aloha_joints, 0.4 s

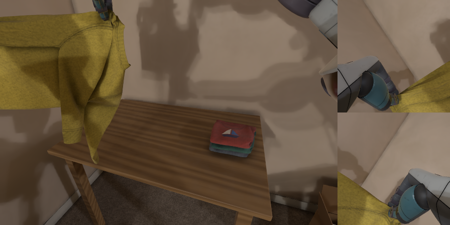R joints 162 2 -77 94 53 -104 85, 672 250 580, 56 -2 -83, 83 -4 56, 0, tips 19 45 154, 29 62 155, 6 64 155. L joints 110 70 -11 97 72 -84 9, 691 579 584, 56 -2 -83, -83 4 -56, 0, tips 19 -46 154, 26 -63 155, 6 -62 154. Torso joints 260. Base. Camera 139 238 551, 85 -23 -48, -29 -96 -5
[1.916, 1.224, -0.191, 1.701, 1.249, -1.460, 0.163, 0.00, 0.019, -0.046, 0.154, 0.026, -0.063, 0.155, 0.006, -0.062, 0.154, 2.824, 0.032, -1.343, 1.642, 0.931, -1.820, 1.482, 0.00, 0.019, 0.045, 0.154, 0.029, 0.062, 0.155, 0.006, 0.064, 0.155, 0.260, 0.000, 0.000, 0.000]

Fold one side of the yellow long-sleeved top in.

[1.777, 1.266, -0.149, 1.721, 1.321, -1.421, 0.139, 0.00, 0.024, -0.075, 0.142, 0.028, -0.043, 0.146, 0.007, -0.053, 0.150, 2.782, 0.019, -1.364, 1.682, 0.972, -1.873, 1.563, 0.00, 0.025, 0.074, 0.143, 0.028, 0.043, 0.147, 0.007, 0.055, 0.150, 0.261, 0.000, 0.000, 0.000]
